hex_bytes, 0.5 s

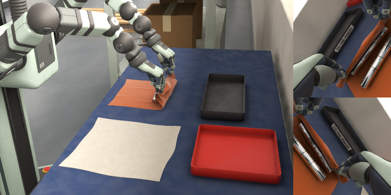R 6 550 1198, 0 100 0, 99 0 -11, 0, tips 14 50 101, 14 60 105, 5 40 57, -8 35 48. L 51 548 1360, 0 100 0, -92 0 39, 0, tips 12 -48 102, 12 -59 105, 5 -40 57, -9 -36 47. Base. Camera 606, -2 43 90, 100 4 0

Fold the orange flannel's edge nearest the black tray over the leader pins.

83E5FB999800800800FEF7FE7FA7F48008008007FF7F97F180080D7F4840A1E99D800800800FFF800800800800800800800800800800800800800800800
